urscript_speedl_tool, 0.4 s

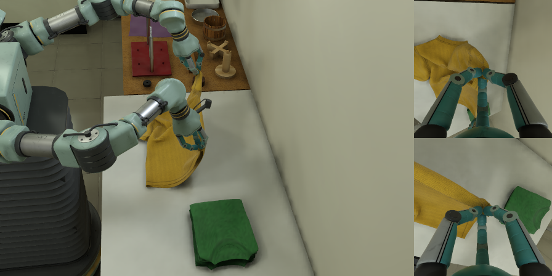R 36 1019 981, 37 93 5, 9 2 -100, 2, tips 0 -9 146, 7 5 146, -8 2 146. L 22 954 1292, 37 93 6, 76 -34 56, 1, tips 0 7 147, 7 -5 148, -8 -6 146. Base. Camera 1995, 5 71 70, 100 -6 0

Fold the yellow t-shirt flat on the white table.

speedl(in_tool([0.040, -0.003, 0.093, 0.01, 0.19, -0.06]), a=5) # right
rq_move(170) # right
set_thumb([0.000, 0.000, 0.000]) # right
set_index([0.000, 0.000, 0.000]) # right
set_middle([0.000, 0.000, 0.000]) # right
speedl(in_tool([-0.018, 0.044, 0.084, -0.18, -0.09, -0.05]), a=5) # left
rq_move(162) # left
set_thumb([0.000, 0.000, 0.000]) # left
set_index([0.000, 0.000, 0.000]) # left
set_middle([0.000, 0.000, 0.000]) # left
set_base([0.000, 0.000, 0.000])
